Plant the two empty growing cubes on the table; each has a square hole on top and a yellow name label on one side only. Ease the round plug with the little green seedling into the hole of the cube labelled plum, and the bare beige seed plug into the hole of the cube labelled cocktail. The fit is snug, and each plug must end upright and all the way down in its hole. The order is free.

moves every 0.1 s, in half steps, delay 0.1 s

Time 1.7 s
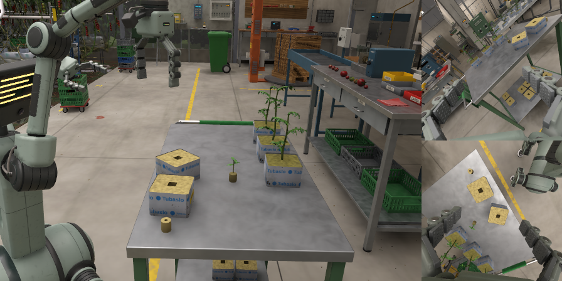C521 R466542459500600500430500572116e395522481 L392565574590525466458538418116e286613622

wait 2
R500502500500498500500
R502506498502494500500
R504508497502488500500e502502502
R506510497504484499500e507502505
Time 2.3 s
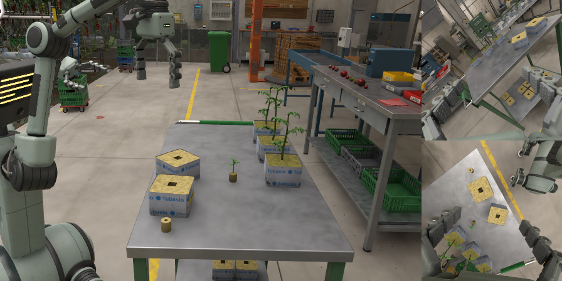C521 R466543458500600501428500569116e394522481 L392565574590525466458538418116e286613622

R506514497504482499500e505502505
R507518493504478499500e505502505
R509522492506474499500e507502505
R509524492506470499500e507502505
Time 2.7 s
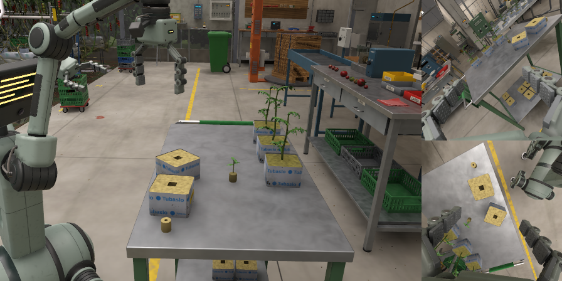C521 R468547457500600504418498557116e396522482 L392565574590525466458538418116e286613622

R509526490506466497500e507504507
R509528490507464495500e508504509
R510530490509462492500e508504509
R510530488509460490500e510504509
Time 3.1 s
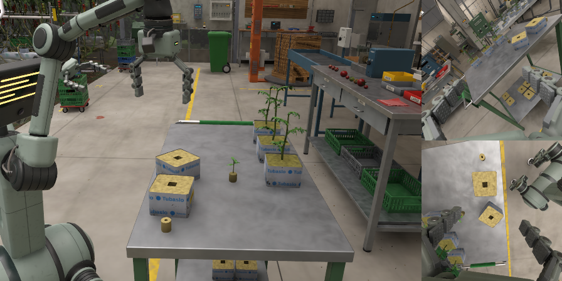C521 R470554455502599511404499529116e398523484 L392565574590525466458538418116e286613622

R510532486507458491500e510504509
R509532484506456489500e510504509
R509534482506454485500e510506510
R509534482505454483500e510506510
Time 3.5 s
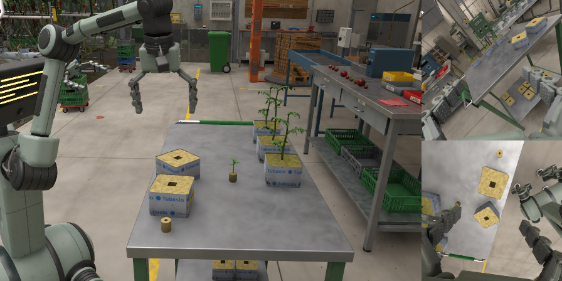C521 R472560452505598517400505500116e399524485 L392565574590525466458538418116e286613622

R507532483505454481500e510506510
R506532479503452479500e512506512
R506532477500454478500e512508512
R506532477498454476500e510508512
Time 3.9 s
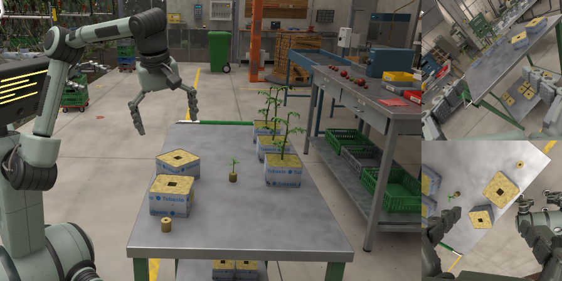C521 R474567448513596523409521465116e402525487 L392565574590525466458538418116e286613622

R506530477496454474500e510508512
R504528475493456473500e510506512
R502528473491458471500e510508512
R501526471489460471500e512508512
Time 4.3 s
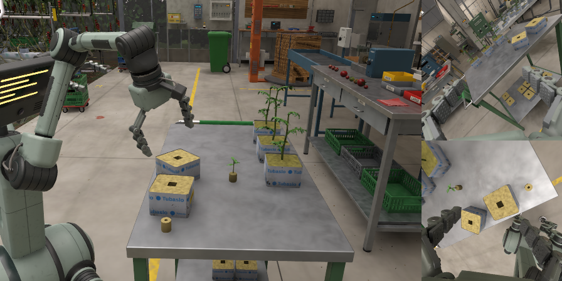C521 R475574442524593526432535436116e404526489 L392565574590525466458538418116e286613622

R501522471485460472500e512508510
R499520472483462472500e510508510
R497520472481466475500e510508510
R497518470480468475500e510508510
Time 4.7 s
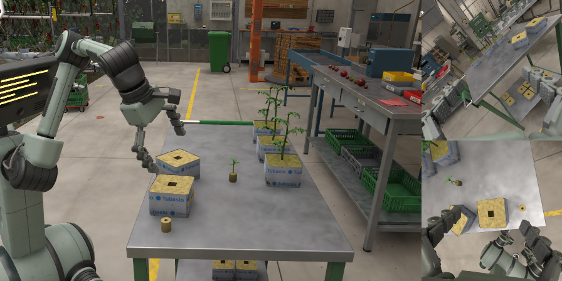C521 R475579436536590525462539416116e406528491 L392565574590525466458538418116e286613622

R495516470480470475500e510508510
R493514473480472477500e510508510
R494512475478476479500e510506510
R494510475477478482500e508506509
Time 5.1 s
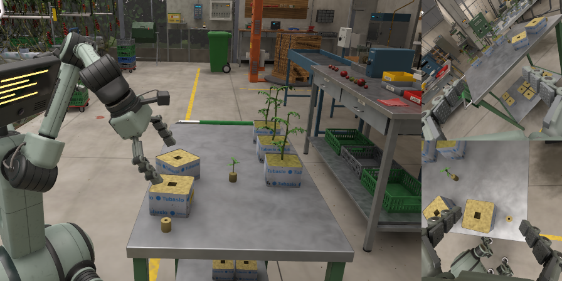C521 R473583429549585520492527404116e409530494 L392565574590525466458538418116e286613622

R494508477479480483500e507506507
R492508479480482487500e507506507
R495508481482486489500e505506507
R495506483484488489500e505506505
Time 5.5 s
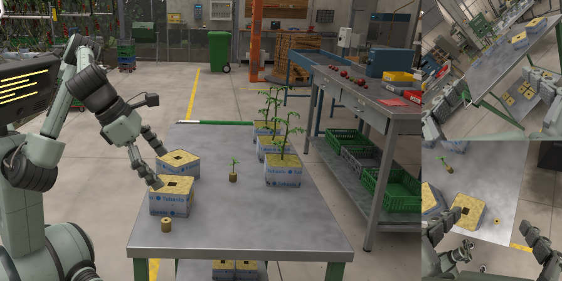C521 R472584424555582515507514401116e410531495 L392565574590525466458538418116e286613622

R493504485484490491500e505504505
R494504487487492494500e505502505
R497502492491494495500e502502502
R497502494493496497500e502504502
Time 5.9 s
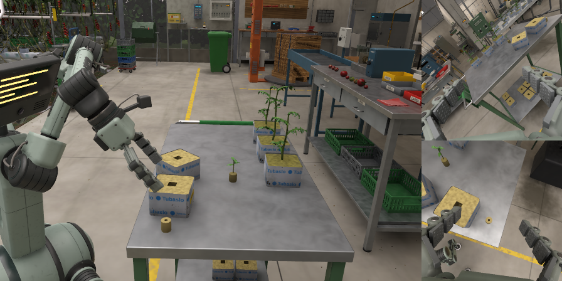C521 R471585421559580511515502401116e411531496 L392565574590525466458538418116e286612622

hold
R500500498
hold
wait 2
R496508501500498500460
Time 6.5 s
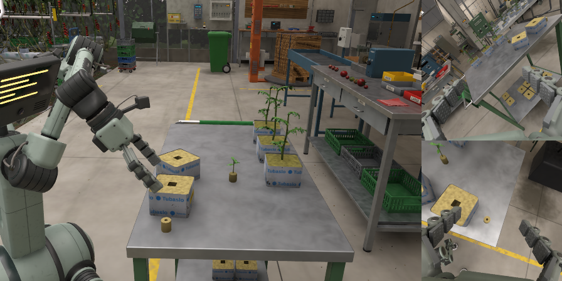C521 R471586420560580510516500401116e411532496 L392565574590525466458538418116e286613622

R490518500500498500460
R486536498500500500460
R484552499
R488564500
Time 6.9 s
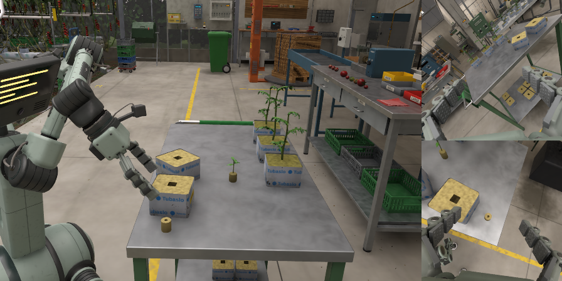C521 R468591420560579510517500401115e411532496 L392565574590525466458538418116e286613622

R496568503500500500460
R511560504500500500460
R523550506500500502460
R523538504500500502463
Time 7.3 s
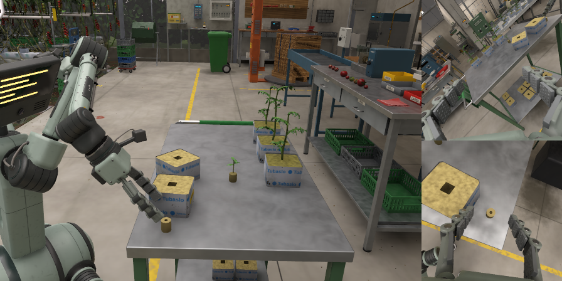C521 R469605421560579510517500401075e415532495 L392565574590525466458538418116e286613622

R519528503500500500463
R511522502
R508518501
R504510499
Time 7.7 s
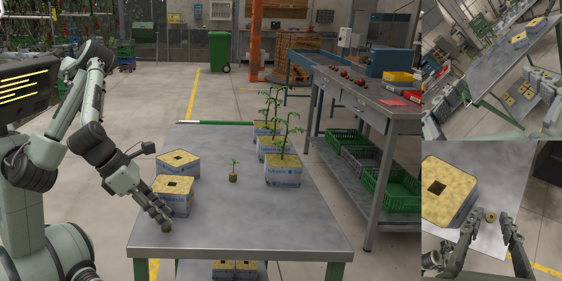C521 R473612421560580511517500401036e420534493 L392565574590525466458538418116e286613622

hold
hold
hold
R500500500500500500486
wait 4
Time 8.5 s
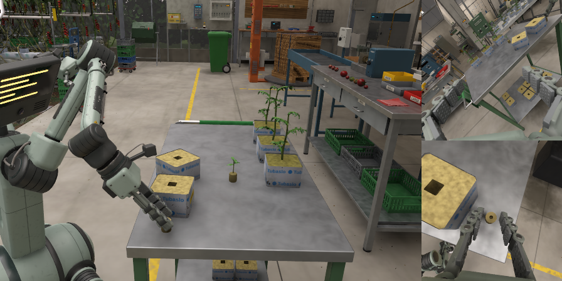C521 R473612421560579510517500401036e420534493 L392565574590525466458538418116e286613622

hold
hold
hold
R500500500500500500497
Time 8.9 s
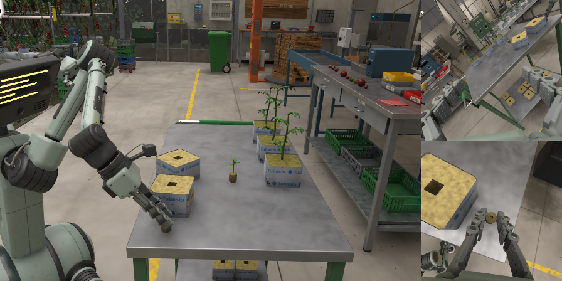C521 R473612421560579510517500401023e420534493 L392565574590525466458538418116e286613622

R500500500500500500496
R500500500500500500509
R500500500500500500490
R500500500500500500510
hold
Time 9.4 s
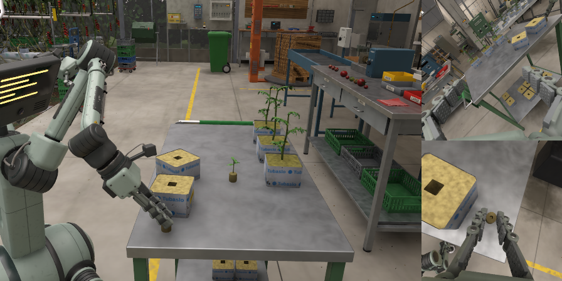C521 R473612421560579510517500401021e420534493 L392565574590525466458538418116e286613622

hold
R500500500500500500490
R500500500500500500490
R500500500500500500496
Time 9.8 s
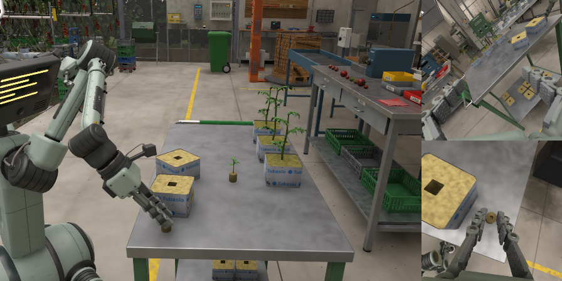C521 R473612421560579510517500401025e420534493 L392565574590525466458538418116e286613622

hold
hold
hold
hold
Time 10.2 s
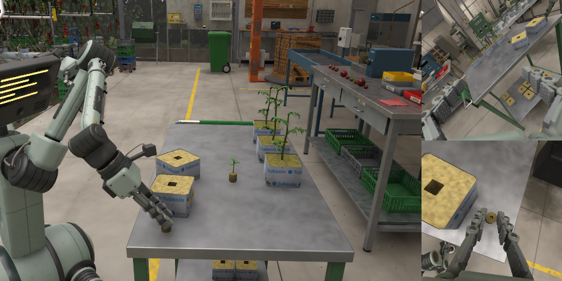C521 R473612421560579510517500401023e420534493 L392565574590525466458538418116e286613622

R501490504500496500500
R499476508500492500500
R500454512500488500500
R501434520500480500500
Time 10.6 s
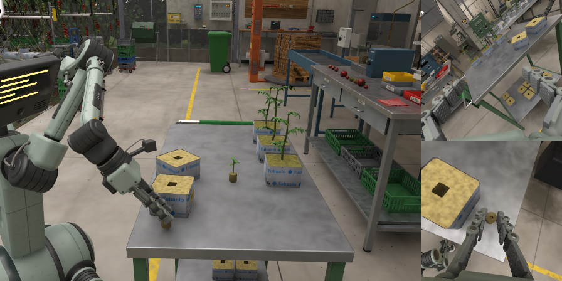C521 R473609423559580513521500402022e419534493 L392565574590525466458538418116e286613622

R502420538500472500500
R503416554500466500500
R504432570500460500500
R504458583502454500500
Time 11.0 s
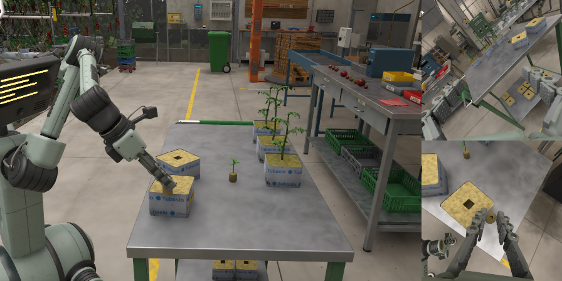C521 R473591432555580525542500409022e411531495 L392565574590525466458538418116e286613622

R504482595502450500500
R504498605502450500500
R505506611500450498500
R505510611500450498500
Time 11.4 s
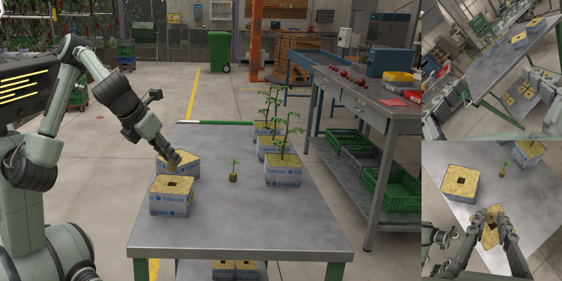C521 R474588454541580544572500431022e405531498 L392565574590525466458538418116e286613622

R504510609502450500500e487506516
R504510607502452500500e490506514
R502510595502458500500
R501508579502466500500
